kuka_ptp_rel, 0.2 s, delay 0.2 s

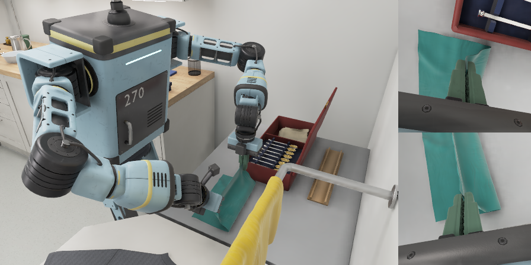R joints 93 44 -119 101 121 -26 118, 415 -109 93, 1 67 -74, 100 0 1, 2. L joints 91 29 -107 100 79 -71 -16, 415 119 85, -1 1 -100, 100 0 -1, 2. Torso joints 511. Base. Camera 748 -717 750, -46 73 -50, 86 52 -2

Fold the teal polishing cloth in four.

R: PTP_REL {A1 -0.45, A2 -0.05, A3 -1.75, A4 1.44, A5 -2.09, A6 2.49, A7 1.45}
R: GRIP(0.0)
L: PTP_REL {A1 -1.07, A2 0.44, A3 -0.72, A4 1.70, A5 -1.92, A6 0.55, A7 1.87}
L: GRIP(0.9)
